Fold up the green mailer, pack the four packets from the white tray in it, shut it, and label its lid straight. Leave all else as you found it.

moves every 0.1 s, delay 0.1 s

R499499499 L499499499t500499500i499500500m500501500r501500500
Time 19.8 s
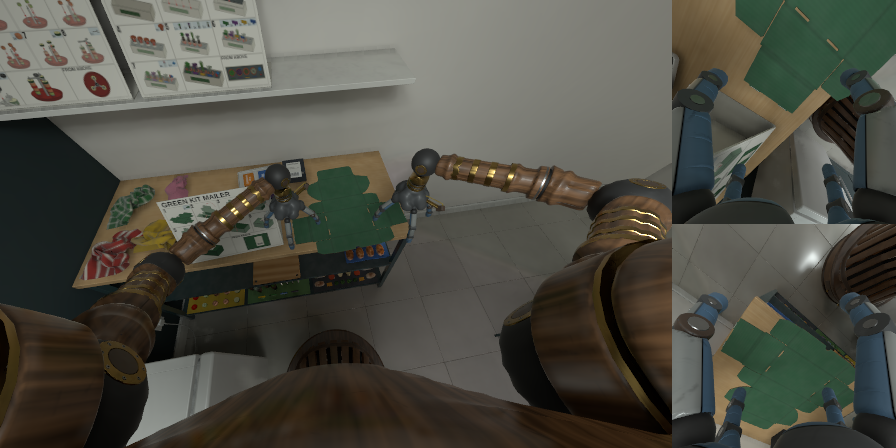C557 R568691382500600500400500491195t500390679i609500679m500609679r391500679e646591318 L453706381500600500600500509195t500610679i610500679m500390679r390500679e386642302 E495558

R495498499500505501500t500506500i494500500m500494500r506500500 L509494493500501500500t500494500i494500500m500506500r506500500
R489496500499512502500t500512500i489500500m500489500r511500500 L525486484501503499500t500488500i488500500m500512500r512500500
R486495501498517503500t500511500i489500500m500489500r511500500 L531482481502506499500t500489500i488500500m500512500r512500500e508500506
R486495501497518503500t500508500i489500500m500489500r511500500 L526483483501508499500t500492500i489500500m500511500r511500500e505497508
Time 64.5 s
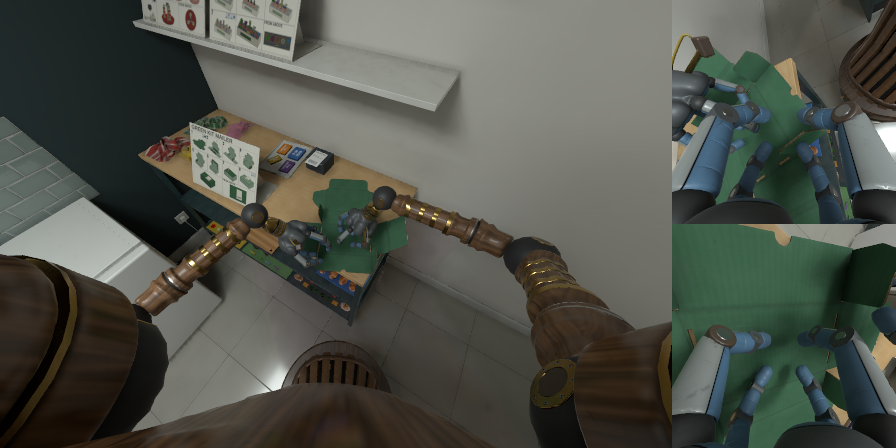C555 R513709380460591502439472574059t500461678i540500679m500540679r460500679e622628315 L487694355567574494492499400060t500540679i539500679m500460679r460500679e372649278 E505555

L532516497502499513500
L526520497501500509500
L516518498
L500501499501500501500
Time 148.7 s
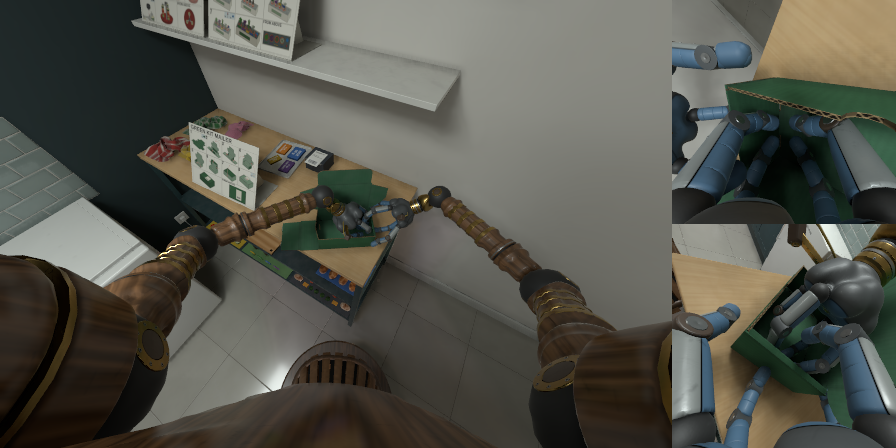C555 R538698389417556494493501600170t500408681i547500679m499598680r457500679e629637296 L530709390560580505450542424028t500524679i523500678m500476679r475500679e403637328 E505555

Rt500502500r510501497 Li512494504m507489503
Rt500504501r511502496
Lt500504502i512494504
Lm506489504
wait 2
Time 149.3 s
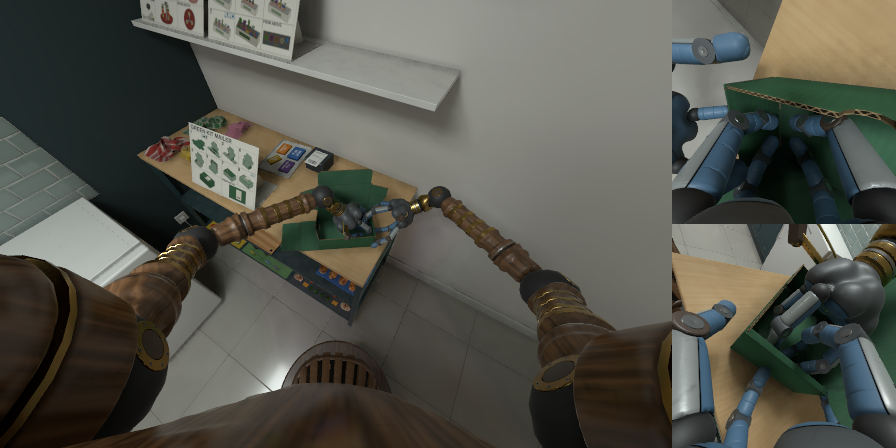C555 R538698388418556494493501600176t500402680i547500679m499598680r457500678e629637296 L530709390560580505450542425029t500524678i524500679m501476679r475500679e403638328 E505555

R492499499496501505500
R493499501492503508500
R494500501490504509500r502501501e487505508 Lt500505503i512495504m505489504
R494500502489505509500m500495501r504502501e487505508 L506502497500500501500
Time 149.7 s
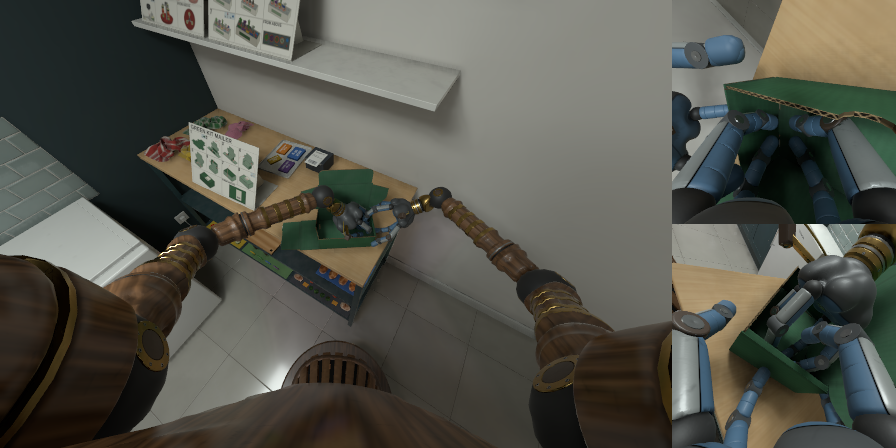C555 R538698389415552493497508600174t500402680i547500679m501596681r455500678e628638296 L530709390559580504449542425029t500524678i524500679m501476679r475500679e404637328 E505555

R494501502488506509500m501494501r507502501e485507508
R494502502487506509500m501493501r507502502e484508509 Li512495504
R493502502487505510500m501493501e483507510 Lm504489503
R493502502487506510500m500493501r508501500
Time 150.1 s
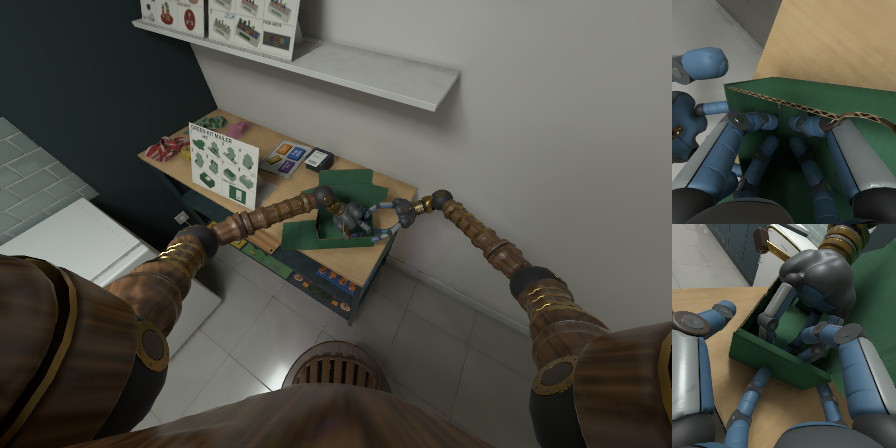C555 R540698391410542491503526596169t500402680i547500679m503591682r454501680e625638299 L530709390559581504449541425028t500523678i525500679m501475679r475500679e404637328 E505555

R492502503487506509500r511499499 Lt500506502
R491502502487506509500r513498497 Lt500507503m503489504
R490501500492504507500r515497495
R489499498497502505500m500495500
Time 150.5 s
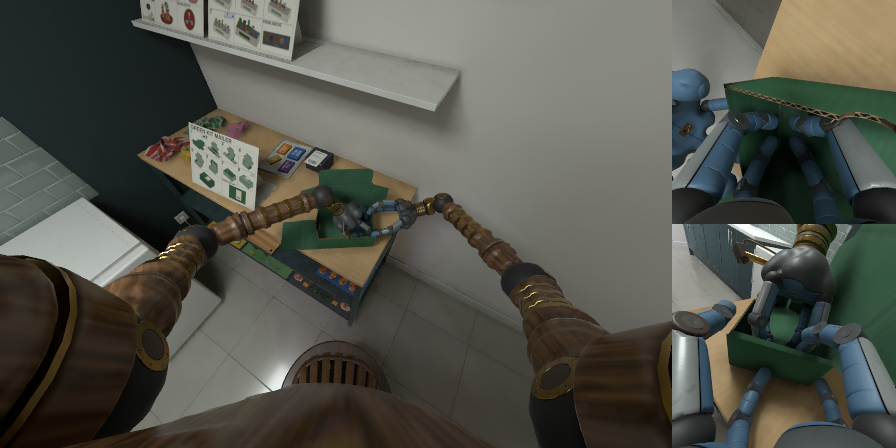C555 R541699393406533491507544590165t500402680i547500679m504587682r455502680e621639301 L530709390559580504449541425029t500523678i525500679m501475679r475500679e403637328 E505555

R489498498
Lt500507503m502489504
Rt500518501i493500501r503498500
Rt500529502r503497500
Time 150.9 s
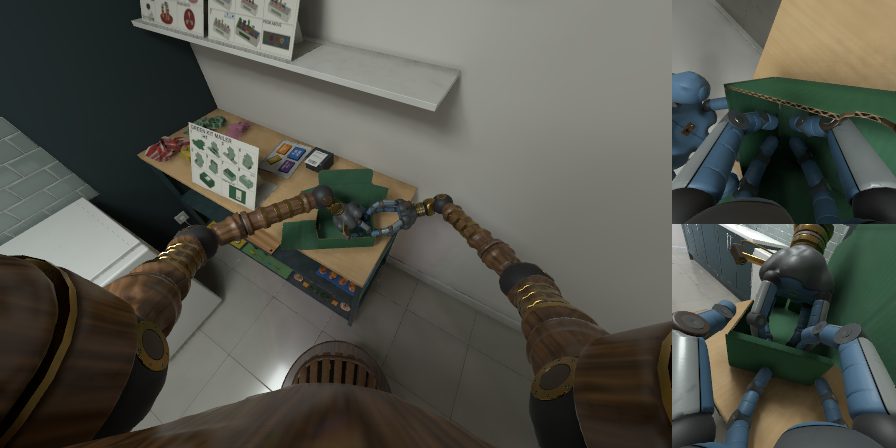C555 R541699393406533491507545589163t500403680i547500679m505586682r456502678e620640302 L530709390559580504449542425029t500524678i525500679m501475679r475500679e403637328 E505555

Rt500529501i493500501r505496500
Rt500525499i493500501r507495501 Lt500508503m502489504
Rt500523499i493500501r507494501
Rt500521499i492500500r507492501 Li512495504m501490504
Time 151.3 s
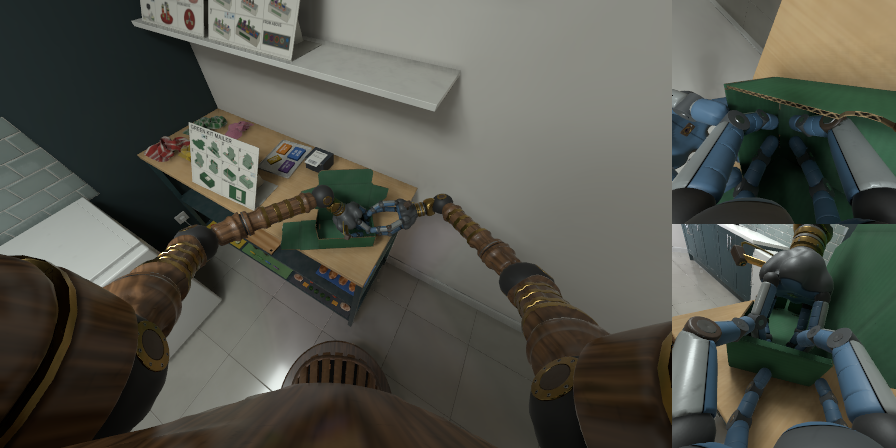C555 R541699393406532491507545589135t500432681i539500681m504586682r455502679e620640302 L530709390559580504449542425029t500524678i524500679m501475679r475500679e403637328 E505555

Rt500520498i490500498r508490500
Rt500521498i490500498r509489499
hold
Rt500519497i495501499r502500498 Lm501490504
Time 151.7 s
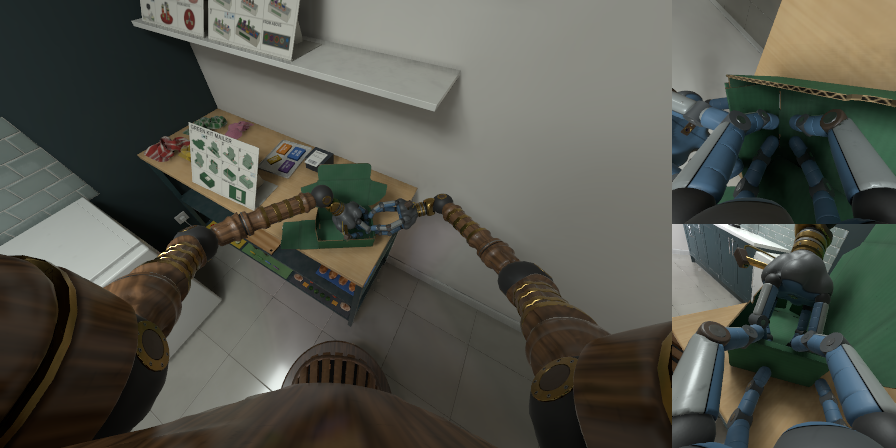C555 R541699393405531490506545589119t500448681i528499680m503586682r456501680e620639302 L530709390560580504449542425030t500524678i524501679m500475679r475500679e403637328 E505555

Rt500521495i493501497
Ri491501496r503498497 Li513494503
Rt500515496i491501496r508496497
Ri493500497r513493497 Lm502490503
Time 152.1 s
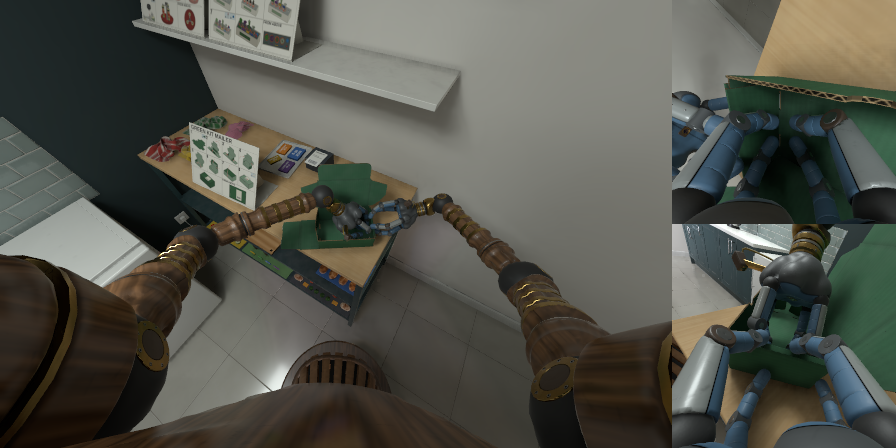C555 R541698393405531491506546589111t500458680i524500679m503588682r452503678e620639303 L530709391560580504449542425030t500524678i524501679m500475679r475500679e404637328 E505555

R491504498r511491499 Li514493504
R491506498
R491508498 Lm502491503
R491510497 L506502497t500508504
